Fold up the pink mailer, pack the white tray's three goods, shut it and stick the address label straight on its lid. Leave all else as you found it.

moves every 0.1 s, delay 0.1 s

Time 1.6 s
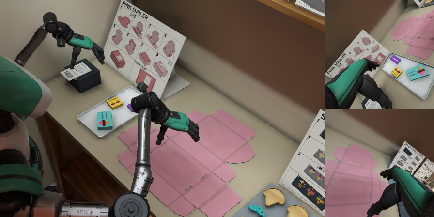C543 R511759499501600500595499531096t515488623i521606624m504606625r487607622l472604602e480735409 L426757596501600500405501469096t515512623i521394624m504394625r487393622l472396602e346766566

hold
B501496504
B502486516
B505472532
B508459546
L502497495 B511450556
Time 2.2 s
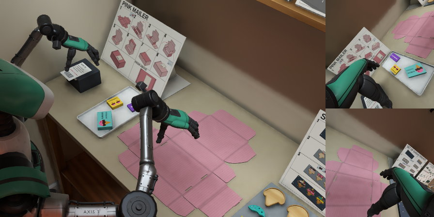C543 R511759501501600500593499537096t515488623i521606624m504606625r487607622l472604602e484735409 L420757593501600499407501463096t515512623i521394624m504394625r487393622l472396602e344766560

B512444564
B513441568
B513442567
B512446562
B510453554
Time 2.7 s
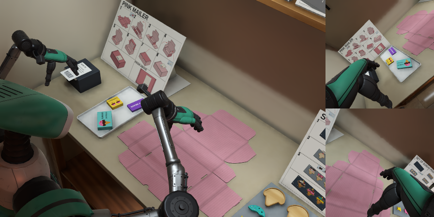C543 R514759506500600500581499558096t515488623i521606624m504606625r487607622l472604602e509735410 L403757572501600500419501441096t515512623i521394624m504394625r487393622l472396602e337766524

B507463543
B505476528
B502490512
hold
hold
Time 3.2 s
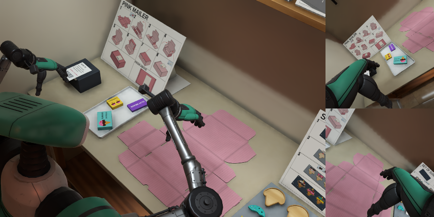C543 R516759509500600501574500567096t515488623i521606624m504606625r487607622l472604602e523735414 L398756562501600500426501433096t515512623i521394624m504394625r487393622l472396602e337766503

hold
hold
hold
hold
hold
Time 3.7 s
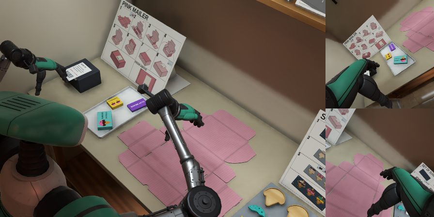C543 R515759509500600500574499567096t515488623i521606624m504606625r487607622l472604602e523735414 L397757562501600500426501433096t515512623i521394624m504394625r487393622l472396602e337766503

R499499500
hold
hold
Li499500500m500505500r500501500
R500500500 Li497500500m500529496r500518501l500505503
Li496500500m501553477r501547490l503533506
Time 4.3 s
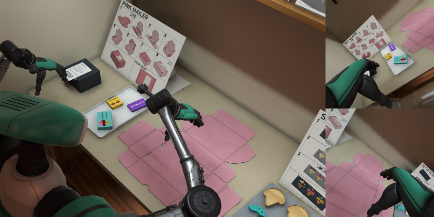C543 R515759509500600500574499567096t515488623i521606624m504606625r487607622l472604602e523735414 L397757562501600500426501433096t515512623i520394624m504398625r487395622l472396602e337766503

Li495500500m502551460r502562461l507560489
Lm502529457r502542450l507556459
Lm501509473r501515459l502527455
Lm500501490r501501482l501504471
Lm500501497l500498490
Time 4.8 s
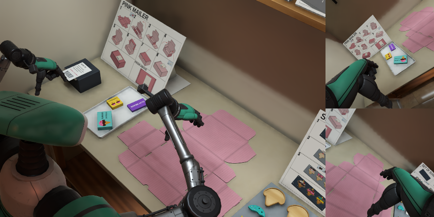C543 R515759509500600500574499567096t515488623i521606624m504606625r487607622l472604602e523735414 L397757562501600500426501433072t515512623i515395624m506456576r490459570l478462566e337766503

Lr500500498
hold
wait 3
Ri498500500m500487500r500495501
Ri496500500m500461491r500472499l501485506
Ri495500500m501444468r501440477l505454502
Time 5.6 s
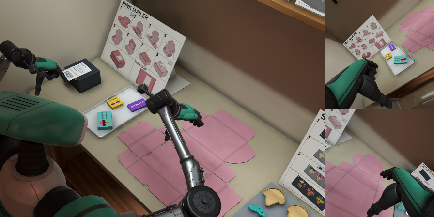C543 R515759509500600500574499567096t515488623i520606624m504597625r487603622l472604603e523735414 L397757562501600500426501433072t515512623i515395624m506457575r490459566l478461560e337766503

Rm502456454r502443452l507438477
Ri498500500m502479462r506470449l506455454
Rm501495481r502494471l504484459
Rr500500490
Rm500500498r500500497l501500495
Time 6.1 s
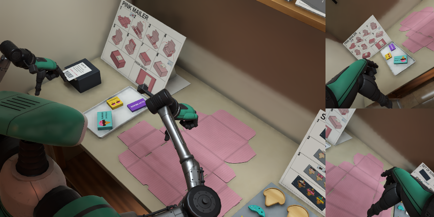C543 R515759509500600500574499567071t515488623i515605624m506543576r490540569l478538566e523735414 L397757562501600500426501433072t515512623i515395624m506457575r490459566l478461560e337766503

Rl501501498
hold
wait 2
R499500500500500501500
R496502502501500503500
R493505504501500506500e500501500
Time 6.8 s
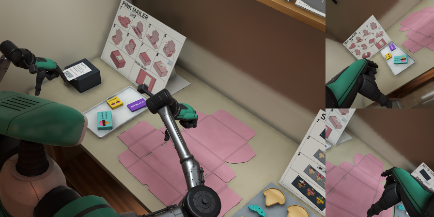C543 R514759509498600501574501567072t515488623i515606624m506544574r490540567l479539560e523735414 L397757562501600500426501433072t515512623i515395624m506457575r490459566l478461560e337766503

R489508505502500509500
R485509507503500512500e500501500
R480510508503500515500e500500500
R477510509503501518500e499501500
R473510511504502522500e499503500
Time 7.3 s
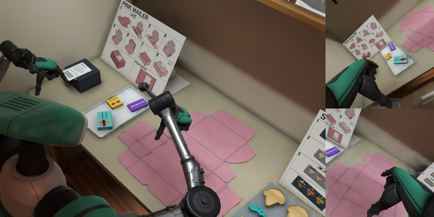C543 R505764513478597505573513567072t515488623i515606624m506544574r490540567l479539560e523736414 L397757562501600500426501433072t515512623i515395624m506457575r490459566l478461560e337766503

R470509512504504526500e499504500
R467507512504506529500e499505500
R466502514504508533500e499505500
R467497515503510536500e499505500
R469491517502513539500e499506500
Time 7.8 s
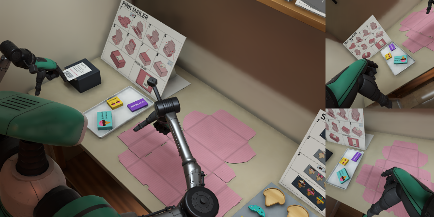C543 R486766520432572516563546562072t515488623i515606624m506544574r490540567l479539560e522738415 L397757562501600500426501433072t515512623i515395624m506457575r490459566l478461560e337766503

R474485519501516541500e499506500
R481481521500518544500e498507500
R489477524499520546500e498507500
R500476526497523549500e498507500
R513477528494526551500e498507500
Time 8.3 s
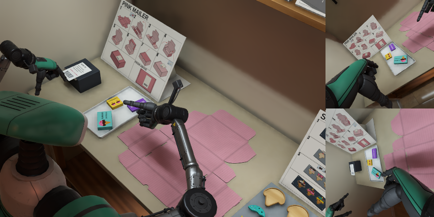C543 R475754533410504544526585546072t515488623i515606624m506544574r490540567l479539560e521741416 L397757562501600500426501433072t515512623i515395624m506457575r490459566l478461560e337766503

R527480529492528552500e498507500
R540487529491529553500e497508501
R552496527490530553500e497508501
R561507522489532554500e497508500
R567521516487533554500e497508500
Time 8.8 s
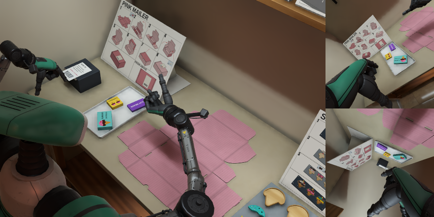C543 R497745550474451583458583536072t515488623i515606624m506544574r490540567l479539560e519744416 L397757562501600500426501433072t515512623i515395624m506457575r490459566l478461560e337766503

R569533509487533554500e497507501
R566544502487534553500
R559554494486534552500
R550559487487533550500
R543558481488533547500
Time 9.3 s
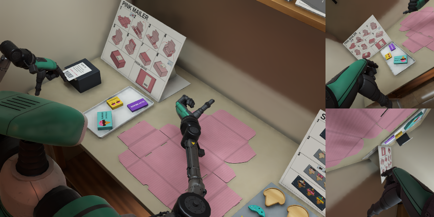C543 R538773551567502574428526564072t515488623i515606624m506544574r490540567l479539560e517749418 L397757562501600500426501433072t515512623i515395624m506457575r490459566l478461560e337766503

R538553475488533543500e497504503
R537542469489532539500e499504500
R538529464490530535500e501503496
R539516460490526531500e503502493
R534509459491520528500e504502491
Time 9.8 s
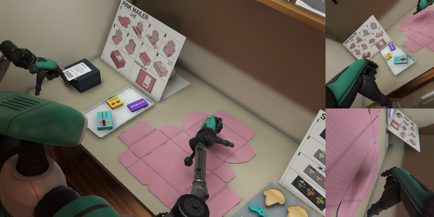C543 R560796532571566524466502594072t515488623i515606624m506544574r490540567l479539560e517751416 L397757562501600500426501433072t515512623i515395624m506457575r490459566l478461560e337766503

R526505460492515528500e504501490
R517501464494510527500e504501491
R509498468497506526500e504501491
R503495472499503525500e504501491
R499491477501500522500e504500492
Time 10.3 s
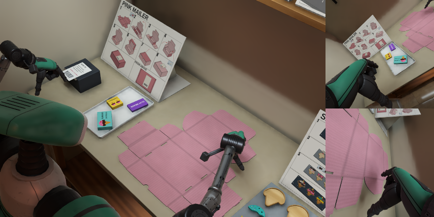C543 R567798513537592508482499598072t515488623i515606624m506544574r490540567l479539560e519751412 L397757562501600500426501433072t515512623i515395624m506457575r490459566l478461560e337766503

R498491480502499520500e504500493
R497489484503498517500e503500494
R497488486504497514500
R497488489504497512500
R498490492503497509500
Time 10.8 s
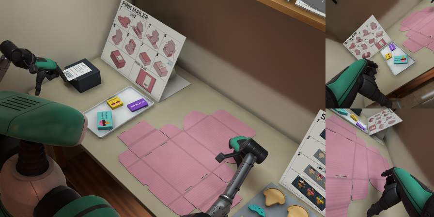C543 R564792504505599514480488597072t515488623i515606624m506544574r490540567l479539560e521752407 L397757562501600500426501433072t515512623i515395624m506457575r490459566l478461560e337766503

R498493494503498506500
R499496496502499504500
hold
R500499500
hold
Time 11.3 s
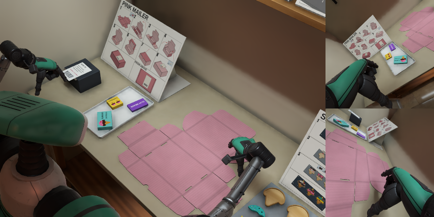C543 R563790502496598517479482596072t515488623i515606624m506544574r490540567l479539560e521752406 L397757562501600500426501433072t515512623i515395624m506457575r490459566l478461560e337766503

hold
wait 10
R500495500t500502500i500499500 L522506500500506499500t500498501i500502501
R500492500t500504501i500496501r500500499 L545512500500513498500i500504502
R500494500t500519504i500482504m500500498r500500497l500500498 L554514500501515497500i500506502
R500499500t500504501i500495501m500500499r499500500l500499500 L554513499501515497500t500492502i500513503m500500498r500500498l501500498
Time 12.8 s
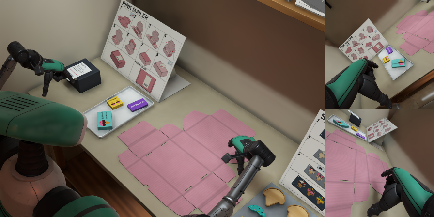C543 R563788502496598517479483596068t515490623i515604624m506544574r490540566l479539560e522751406 L407759563502600500420501440069t515511623i515397624m506457575r490459566l478461560e338764506

R500503499t500504501i500496501r499500500l500500499 L553513499501515497500t500494501i500503500m500499500r500501500l501500500
R500506500t500495499i500504499m500500501r500500501l500500501 L554514500500515496500t500491502i500506501m500500499r500500499l500500499
R500507500t500499500i500499500 L554514500500515496500t500501500i500496499m500500501r500500501l500500501
R500508500t500510501i500489501m500500498r500501498l500500498 L554514500501515496500t500500499i500502499
R500508500t500502499i500498499m500500501r500500501l501500500 L553514501501514496500i500501499e531496522
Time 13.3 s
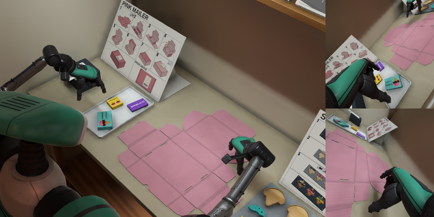C543 R563790502496598517479483596059t515496625i515596626m506544574r490540566l479539560e521752406 L436767563506600499407505465056t515502626i515405626m506457574r490460566l478461559e343753519

R500507500i500500499m500500501r500500501l500500501 L553513502501514496500t500497499i500502499e544515517
R499507500t500498499i500502499l500500501 L554513501501515496500t500497500i500503500
R499507500t500503500i500497497 L555513500501515496500t500495500i500505497
R500507499t500504500 L555513500501515496500t500495500
R500506500t500503499i500496493 L555512500501515497500t500496499i500504494
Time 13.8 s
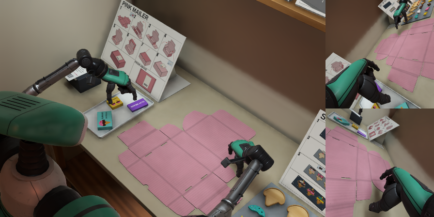C543 R563795502496598517479483596050t515501625i515589624m506544574r490540566l478539560e520753407 L468775564511599498401511494050t515499625i515412624m506457575r490460566l479461560e373759528

R500507500t500503497 L555513500501515497500t500496495
R500507500t500505494i500496493 L555513500502515496500t500495493i500504493
R500507499t500505493 L552515500502514496500t500496493
R500506499t500503493i500496493 L547518501501513497500t500495491i500504493
R500507500t500505491 L537526500501510498500t500494494i500502500
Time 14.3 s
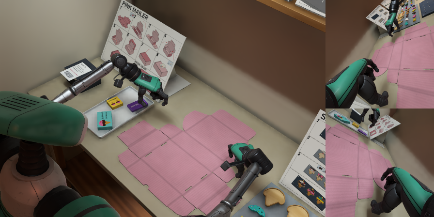C543 R563798502496598517479483596040t516508619i515583615m506544574r490540566l478539560e520754407 L494782564515599496403515519040t516491618i515417615m506457575r490460566l479461560e397759528

R500507500t500505498i500496500m500500499 L527532500501507498500t500492499i501507499m500500497r500500498l500500498
R499507500t500511498i501490498m500500497r500500497l500500498 L514537500t499500497i500502496m500500499r500500499l501500500
R499506500t500503494i500498496m500500501r499500500l501500500 L505537500501501499500t500499498i500500499
Rt500504498i500497499m500500501r500500499l501500500 L500524500t500492497i500506499m500500499r500500499l500500499
R500500500t500497496i500504498r500500502l500500501 L500508499t501499496i501500497m500500501r500500501l500500501
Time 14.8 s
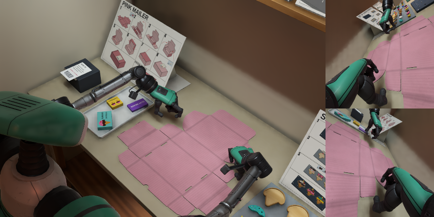C543 R563802502496598517479483596025t516518611i516574609m506543573r490540565l479539559e519755408 L506800564516599494406517530031t515485611i515422611m506457573r490460565l479461560e413757523

Rt500498498r500500501 Lt500497500i501504498m501500500r500500499l500500499
Lt500504498i500496497m500500502r500500501l500500501
Lt500497498i500502498m500500501l500500499
Lt501502498i500497499l500500501
R499507500 L497505501i500498500
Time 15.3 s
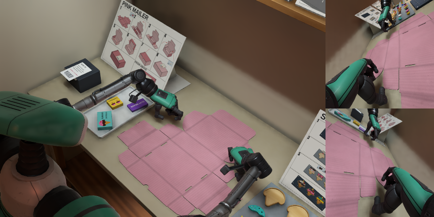C543 R563802502496598517479483596030t516516607i516578607m506544574r490540566l478539559e519755408 L506802564517598495406517530026t516481607i516424608m506457574r490460566l478461559e413758523

R497520501 L494516502t500503500
R496526501 L493522502
R498522500 L497520500
R500514500 L499513499
L500506500
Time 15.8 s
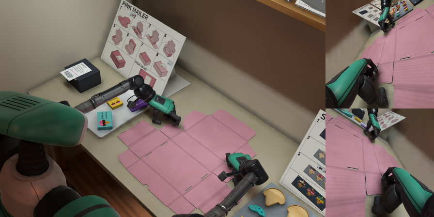C543 R562811502497598517479482596029t516516607i516578607m506544574r490540566l478539559e517757411 L504811564517598495406518530030t516484607i516422608m506457574r490460566l478461560e414759521

R500508499
hold
hold
R494505505 L507502494
R489503510 L512501489t500501500
R490502509 L509501491
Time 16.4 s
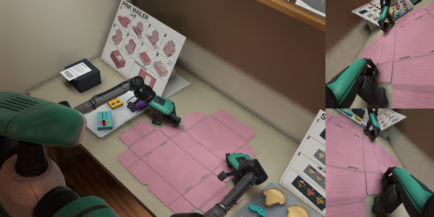C543 R561811504497599516479483596029t515516607i516578607m506544574r490540566l478539559e516757411 L506811563517598495406517530030t515484607i516422608m506457574r490460566l478461560e414760521

Rt502500500
R496503504 L503502497
Rt504502499 Lt503498499
R496503503t505503499 L503502496
R493503497 L500502491
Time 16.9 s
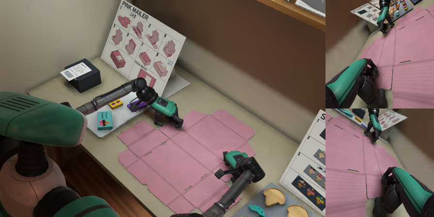C543 R560811504497599516479483596032t513514607i516578607m506544574r490540566l478539559e516757412 L506811562516599495406517530032t514486607i516422608m506457574r490460566l478461560e415760521

R490503491t506503499 L497502484t504497499
R488502487 L496502479
R488502487t507502499 L495502478t506497499
R488502488 L496502479t507497499
R488500489t507503499 L497500480e483509499
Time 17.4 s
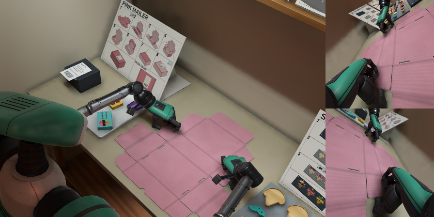C543 R557811498498599516478483596030t514515607i516578607m506544574r490540566l478539559e517763399 L503811556516599496406517530031t513485607i516422608m506457574r490460566l478461560e405767520

R489491496 L501490483499499500500t508496498
R490479505501502502500t507503498 L506479487499497499500
R488472513501505501500e505493496 L512472487498495499500t507495497
R484473517501508501500t507505497 L516474483498493499500
R481480521501509501500t507506497 L520481479499491499500t507494497
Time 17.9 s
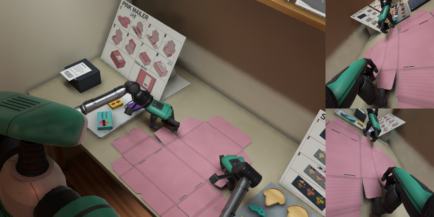C543 R554801496498599517483483597031t515515607i516578607m506544574r490540566l478539559e520761394 L504801551517599496405517525031t515485607i516422608m506457574r490460566l478461560e401766522

R481490524500509501500 L522490478499491500500
R480498525499509501500 L523498478499491500500t504500499
R480503524500509501500t502497500 L522503479500490500500t502503501
R482510522500509500500t501495501 L520509480500490500500t501505501
R483515520500509500500t501494502 L519515481500491500500t501506502
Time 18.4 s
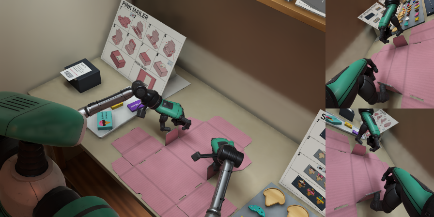C543 R544795508500599517499483599024t521521605i516578607m506544574r490540566l478539559e518762399 L514795541517599499402517509024t522479605i516422608m506457574r490460566l478461560e406768519

R486517518501510500500t500495501 L517518485500491499500t500505501
R489521513501509500500t499496501 L512520488500491499500t499504501
R494524507500507500500t498497500 L506524493500492499500t498503500
R499523502500506499500t497498500 L502524499501494500500t497502500
R500516500t496499499 L500516501t496501500
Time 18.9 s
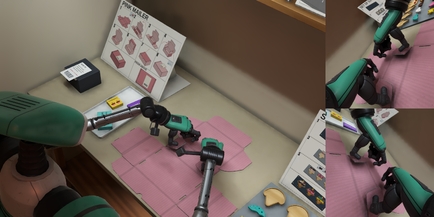C543 R539805515502599517513483598030t521515607i516578607m506544574r490540566l478539559e514766402 L521805535517599501402517495031t521485607i516422608m506457574r490460566l478461560e408772514

R501504500t496499499 L500503500t495500499
R500484501500500500500t496499499 L501483499t496500499
R500463500 L500463500t497500499
R504456486500498500500 L487456505500502499500
R507463470500496500500t501500500 L470464509499504500500t501500500
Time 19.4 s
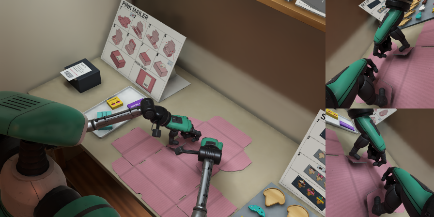C543 R539801515503598517516483597030t515515607i516578607m506544574r490540566l478539559e515766402 L521801535517599502402517492030t515485607i516422608m506457574r490460566l478461560e408772515

R506475457500494500500t501501500 L457476510499506500500
R501487449500492501500e510494451 L450487505500508500500
R491498447500490501500 L447498495500511501500
R481504448500488501500 L446504486499512501500
R475508449499487501500 L447508480499513501500
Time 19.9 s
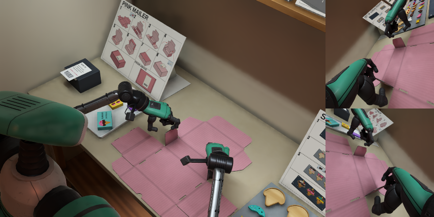C543 R540790493501598518504482598029t516516607i516578607m506544574r490540566l478539559e520762380 L499790537518598500402518504030t516485607i516422608m506457574r490460566l478461560e389771521

R474510450499487501500 L448511478499513501500
R473514452500488501500 L450514477499512501500
R472518454500490501500 L452517476499510500500
R471523458499492501500 L455523475499508500500
R472526464499495501500 L461526475499506501500
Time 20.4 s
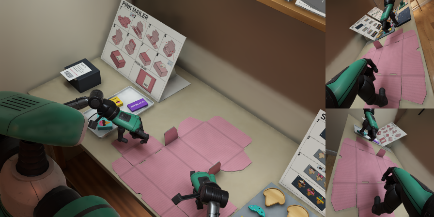C543 R526796467497598518483482597029t516516607i516578607m506544574r490540566l478539559e516758353 L472796526517598496405518525030t516485607i516422608m506457574r490460566l478461560e361769518

R483517478500497501500 L477517484
R494506492 L492506495
hold
R501501501499500500500
R500500500 L500500500
